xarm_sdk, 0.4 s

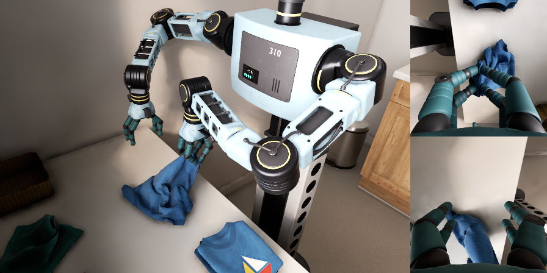R 338 -315 151, 0 0 -100, -100 1 0, 89, tips 19 -53 131, 19 52 131, -19 52 131, -19 -52 131. L 299 -67 189, 0 0 -100, 100 0 0, 0, tips 19 9 128, 19 -7 128, -19 -9 129, -19 7 128. Base. Camera 728 520 759, -51 -65 -56, -79 61 3
right.set_servo_cartesian([338.0, -315.0, 150.7, -179.9, 0.1, -90.4])
right.set_gripper_position(677)
right.move_thumb(18.6, -52.7, 130.9)
right.move_index(18.6, 52.4, 131.3)
right.move_middle(-18.6, 52.4, 131.3)
right.move_ring(-18.6, -52.3, 131.3)
left.set_servo_cartesian([298.6, -67.2, 188.6, -180.0, 0.2, 89.9])
left.set_gripper_position(3)
left.move_thumb(18.6, 9.1, 128.5)
left.move_index(18.6, -7.4, 128.3)
left.move_middle(-18.6, -9.1, 128.6)
left.move_ring(-18.6, 7.1, 128.3)
base.move(0.0, 0.0, 0.0)

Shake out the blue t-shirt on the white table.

right.set_servo_cartesian([335.0, -315.1, 150.8, -180.0, 0.1, -90.4])
right.set_gripper_position(681)
right.move_thumb(18.6, -52.9, 130.9)
right.move_index(18.6, 52.8, 131.2)
right.move_middle(-18.6, 52.8, 131.2)
right.move_ring(-18.6, -52.7, 131.2)
left.set_servo_cartesian([300.4, -42.3, 207.3, -179.7, 0.0, 89.9])
left.set_gripper_position(0)
left.move_thumb(18.6, -7.6, 119.6)
left.move_index(18.6, 18.2, 112.4)
left.move_middle(-18.6, 17.6, 111.7)
left.move_ring(-18.6, -18.6, 111.5)
base.move(-0.1, -0.1, 0.0)
